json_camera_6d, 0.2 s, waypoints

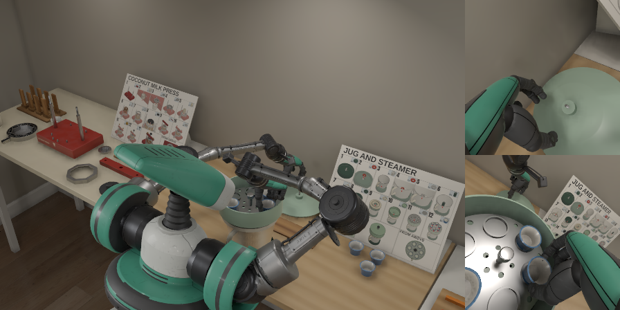R 109 151 1625, 1 85 53, 72 -38 58, 26, tips 16 18 124, 15 73 125, 6 45 62, -10 43 55, -22 42 51. L 226 101 1989, 1 85 53, -82 32 -48, 59, tips 15 -12 124, 24 -86 126, 6 -85 125, -10 -40 66, -22 -39 60. Base. Camera 1234, -2 -84 -54
{"right": {"position": [0.109, 0.151, 1.625], "rotation": [-0.693, -0.380, 0.612, 0.720, -0.375, 0.583], "gripper": 0.026, "thumb": [0.016, 0.018, 0.124], "index": [0.015, 0.073, 0.125], "middle": [0.006, 0.045, 0.062], "ring": [-0.010, 0.043, 0.055], "little": [-0.022, 0.042, 0.051]}, "left": {"position": [0.226, 0.101, 1.989], "rotation": [0.578, 0.429, -0.695, -0.816, 0.318, -0.482], "gripper": 0.059, "thumb": [0.015, -0.012, 0.124], "index": [0.024, -0.086, 0.126], "middle": [0.006, -0.085, 0.125], "ring": [-0.010, -0.040, 0.066], "little": [-0.022, -0.039, 0.060]}, "base": [0.000, 0.000, 0.000]}

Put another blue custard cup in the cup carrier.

{"right": {"position": [0.109, 0.155, 1.628], "rotation": [-0.694, -0.381, 0.612, 0.720, -0.376, 0.583], "gripper": 0.012, "thumb": [0.016, 0.021, 0.124], "index": [0.015, 0.070, 0.125], "middle": [0.006, 0.045, 0.062], "ring": [-0.011, 0.042, 0.056], "little": [-0.021, 0.041, 0.051]}, "left": {"position": [0.226, 0.102, 1.989], "rotation": [0.577, 0.429, -0.695, -0.816, 0.318, -0.482], "gripper": 0.046, "thumb": [0.015, -0.016, 0.124], "index": [0.024, -0.079, 0.126], "middle": [0.006, -0.078, 0.125], "ring": [-0.010, -0.040, 0.065], "little": [-0.021, -0.039, 0.060]}, "base": [0.000, -0.001, 0.000]}
